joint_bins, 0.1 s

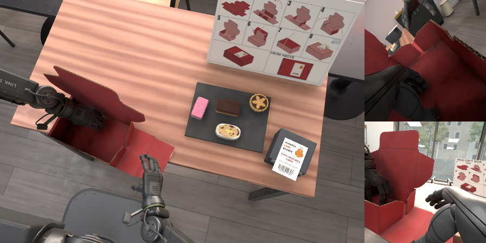R joints -21 77 -51 130 -78 -39 160, 289 -193 871, 33 60 -72, 93 -10 35, 81, tips 14 -10 103, 18 89 104, 3 90 105, -10 90 102, -24 87 86. L joints 91 18 -143 96 -15 6 90, 408 19 815, 0 0 -100, 2 100 0, 40, tips 13 -13 105, 17 -66 106, 3 -66 105, -10 -66 102, -23 -68 92. Torso joints 781. Base. Camera 194 -362 1812, 29 8 -95, 23 -97 -1

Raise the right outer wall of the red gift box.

128 128 128 128 128 128 128 255 128 128 128 128 128 128 128 128 128 128 128 128 128 128 128 128 128 128 128 128 128 128 81 128 128 128 128 128 128 128 128 128 128 128 128 128 128 128 128 128 128 128
